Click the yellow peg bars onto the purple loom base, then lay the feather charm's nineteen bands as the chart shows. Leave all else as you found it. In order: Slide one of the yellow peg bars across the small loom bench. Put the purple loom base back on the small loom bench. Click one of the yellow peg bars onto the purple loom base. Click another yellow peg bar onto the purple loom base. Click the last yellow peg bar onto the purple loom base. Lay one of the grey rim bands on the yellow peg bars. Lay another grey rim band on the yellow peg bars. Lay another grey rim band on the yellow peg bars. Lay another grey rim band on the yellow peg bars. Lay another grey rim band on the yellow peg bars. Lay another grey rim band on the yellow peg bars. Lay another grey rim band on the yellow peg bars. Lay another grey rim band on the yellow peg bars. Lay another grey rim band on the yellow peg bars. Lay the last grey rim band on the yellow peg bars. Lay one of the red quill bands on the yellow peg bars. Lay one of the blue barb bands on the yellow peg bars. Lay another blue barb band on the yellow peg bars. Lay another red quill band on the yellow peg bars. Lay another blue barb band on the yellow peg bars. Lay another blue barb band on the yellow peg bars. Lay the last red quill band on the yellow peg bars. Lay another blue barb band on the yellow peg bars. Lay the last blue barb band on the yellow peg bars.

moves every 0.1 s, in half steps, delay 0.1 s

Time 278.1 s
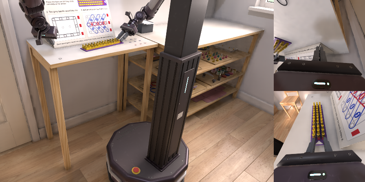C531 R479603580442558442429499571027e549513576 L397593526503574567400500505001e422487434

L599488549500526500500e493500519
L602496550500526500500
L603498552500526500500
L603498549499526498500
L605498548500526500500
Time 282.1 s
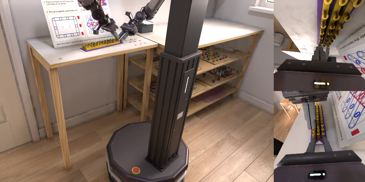C531 R479603580442557442429499571027e549513575 L477596572547574547430500571001e433501478

L498504504
L496504500
L495504496
L497502499
L503500505
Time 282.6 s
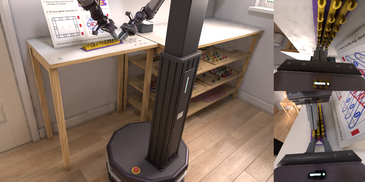C531 R479603580442557442429499571027e549513575 L476597572547574547429500571001e433502478

L507500507
L503500505
L494500501
L485500498
L485504491
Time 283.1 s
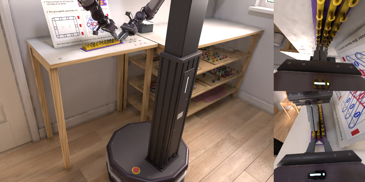C531 R479603580442557442429499571027e549513575 L476597573547574547429500571001e433502479

L492504486
L499500484
L503494482
L505494481
L506496482
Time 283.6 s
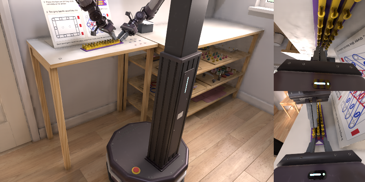C531 R479603580442557442429499571027e549513575 L475597569547574548429500571001e432501475

L498498482
L490498480
L488500481
L488502484
L494502490
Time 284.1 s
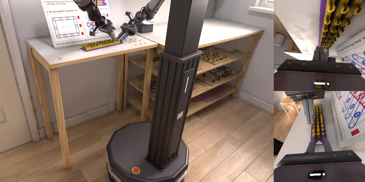C531 R479603580442557442429499571027e549513575 L474596565547574548429499571001e430501471

L498504497
L500504500
L501504502
L498506501
L497506502
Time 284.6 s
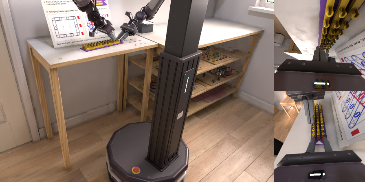C531 R479603580442557442429499571027e549513575 L473597565547574548429499571001e430501472

L495504503
L493502504
L490498504
L490494504498500501500
L488494507
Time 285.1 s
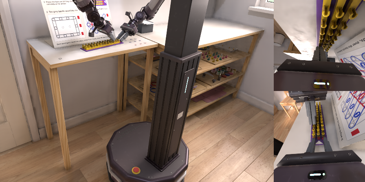C531 R479603580442557442429499571027e549513575 L472597566548574547430500571001e430501473

L487496510
L486500511
L487502510
L490506506
L494510501
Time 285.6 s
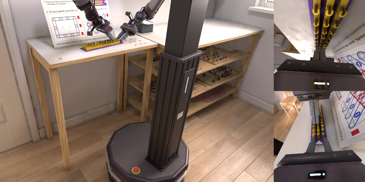C531 R479603580442557442429499571027e549513575 L470597568548574547430500571001e431501476

L500508493
L506502487e494496494
L511500484
L511502484
L509502488
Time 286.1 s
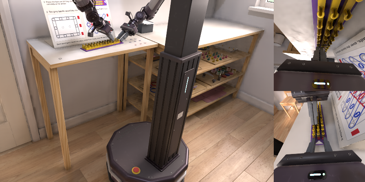C531 R479603580442557442429499571027e549513576 L472598566548574547430500571001e431501473

hold
hold
hold
L500502496500500500507
hold
hold
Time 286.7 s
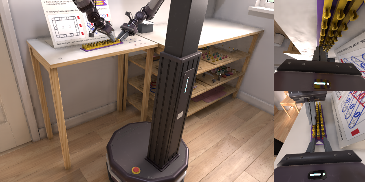C531 R479603580442557442429499571027e549513576 L473598565547574548429499571002e430501473

L501502494497502499500
L501500497
hold
L500498500
L500494500
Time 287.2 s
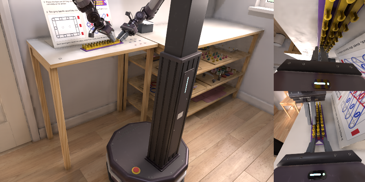C531 R479603580442557442429499571027e549513576 L473598565548574547430500571007e430501473

L497484499500498500506
L496474498
L479474478502492503500
L451486448501482506500
L428498425503474508500
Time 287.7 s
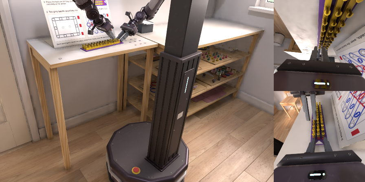C531 R479603580442557442429499571027e549513576 L469594561544575550426498568013e426498463

L419500418504470507500
L419502414504470507500e488472404
L418502417505470509500
L419502418504470510500
L421502417503470508500
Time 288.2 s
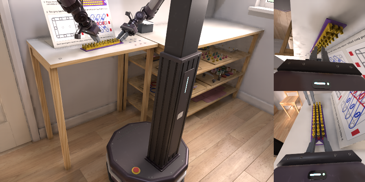C531 R479603580442558442429499571027e549513576 L446594538522576562411490544013e423491437

L420502416503470508500
L420502416504470510500
L418500417504470510500
L419500414504470510500e505468459
L421502417505470509500
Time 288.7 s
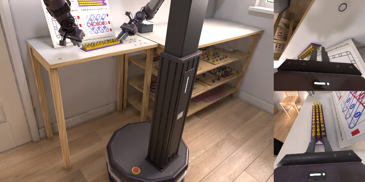C531 R479603580442558442429499571027e549513576 L423594515497575567403482517013e425481421

L428504425504472507500
L445514442501478506500
L467526466500488504500
L487532487501494502500
L499526498
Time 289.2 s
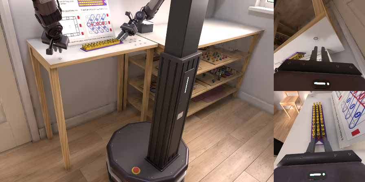C531 R479603579442558443429499571027e549513576 L408598499481572566403477498013e428482418

L501514502
hold
hold
L503500501
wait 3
L504498502
